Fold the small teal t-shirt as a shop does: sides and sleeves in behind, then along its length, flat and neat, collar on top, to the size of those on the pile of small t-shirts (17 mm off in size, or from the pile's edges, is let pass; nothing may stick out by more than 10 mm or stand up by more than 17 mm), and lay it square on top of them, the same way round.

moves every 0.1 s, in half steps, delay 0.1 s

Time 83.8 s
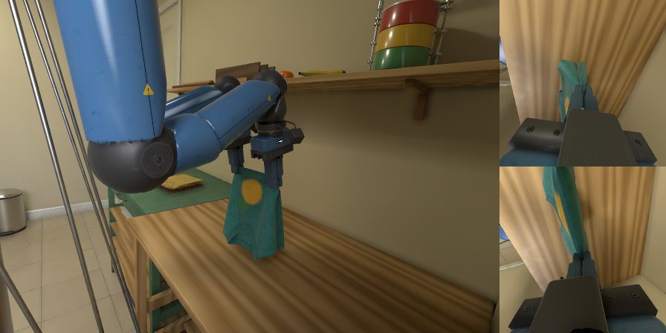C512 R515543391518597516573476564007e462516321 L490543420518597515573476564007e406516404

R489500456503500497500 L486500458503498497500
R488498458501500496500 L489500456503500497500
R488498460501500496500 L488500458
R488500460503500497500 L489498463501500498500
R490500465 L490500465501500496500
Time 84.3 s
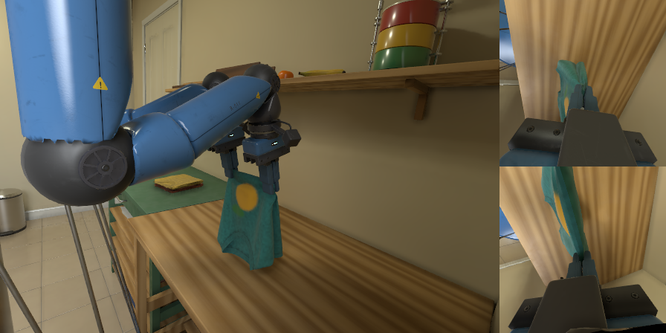C512 R512543380521596519572472563007e454516310 L487543409520596518572473563007e401516402

R492500472501500498500 L491500470
R493500477501500498500 L493500477501500498500
R496500486
L499500497
hold
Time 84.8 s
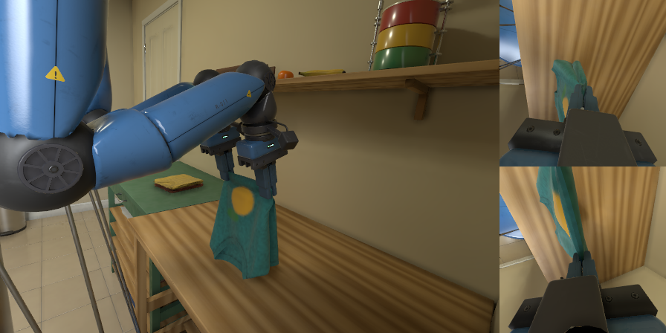C512 R511543375522596519572471563007e450515306 L485543404522596519572471563007e399516402

hold
hold
L500498500 B500501501
B498505502
B496511504
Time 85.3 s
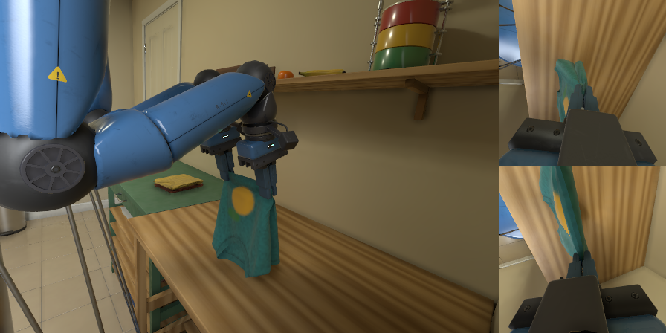C512 R510543375522596519572471563007e450515307 L485543404521596519572471563007e398516403

B495518507
B493523509
B491528511
B490533513
B489537515
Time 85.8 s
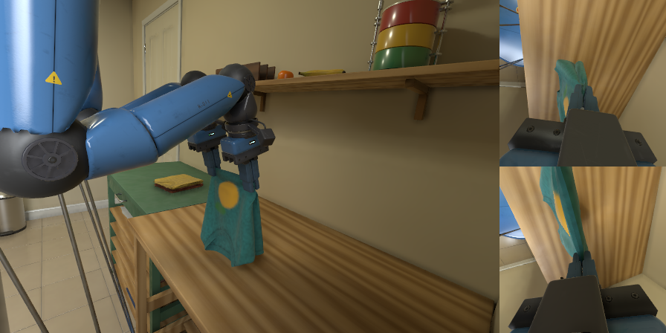C512 R498543388521596520570471566007e440515317 L471543416521596520570471566007e385516411

B487540517
B486543518
B486546519
B485548520
B484549520
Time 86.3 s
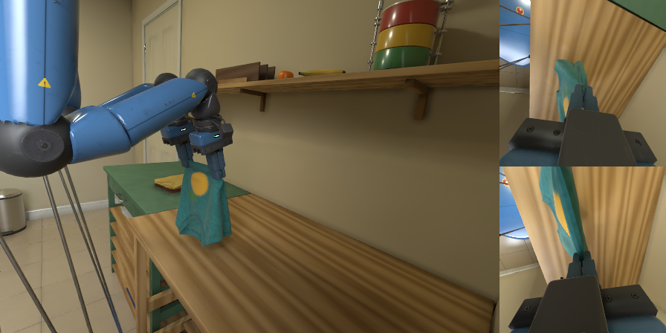C512 R474543409519596522565471570007e421515334 L445543435519596521565471571007e359516424

B484550520
B484550521
B484549521
B485547519
B486545518
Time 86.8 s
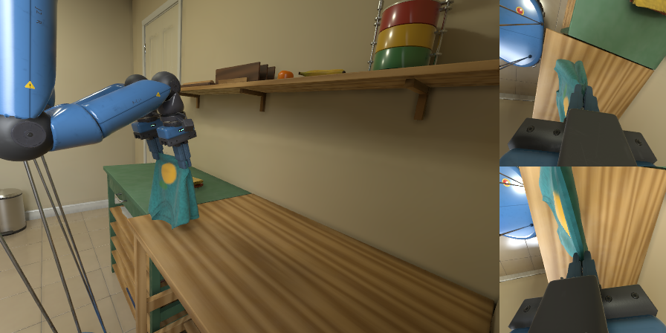C512 R445543430518596523559471575007e399515351 L414543454518596523559471575007e330516436

B487542518
B488539516
B489535514
B490531513
B492526511
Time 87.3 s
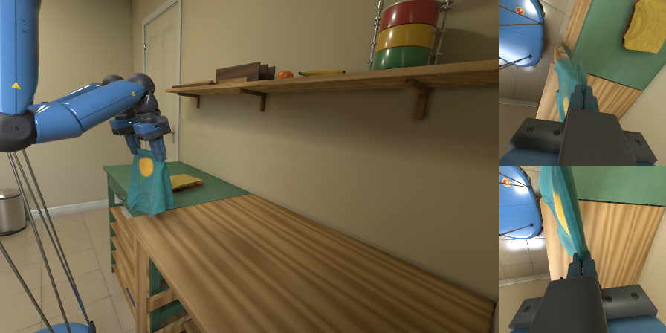C512 R422543445517596524554471579007e381515363 L390543467516596524554471579007e307516444

B494521509
B495516506
B497510504
hold
B503505500
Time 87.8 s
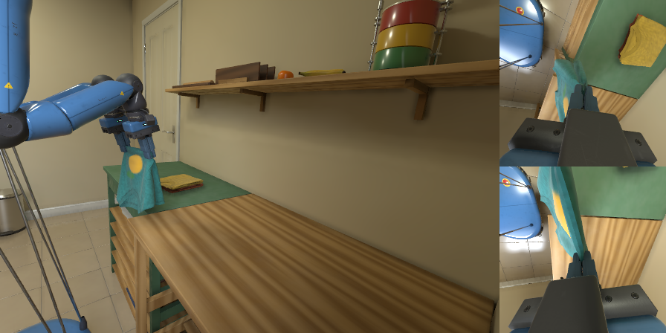C512 R413543450516596524553471580007e374515367 L381543472516596524553471580007e299516446

B510514500
B518526500
B525535500
B530543500
B533548500
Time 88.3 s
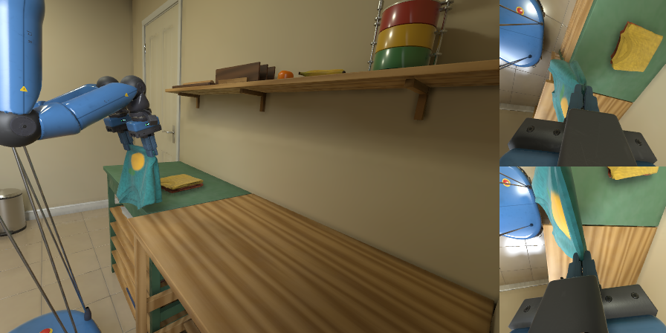C512 R409543467516596525553471580007e369515385 L377543488516596524553471580007e294516464

B535551500
B535550500
B533547500
B530542500
B525536500
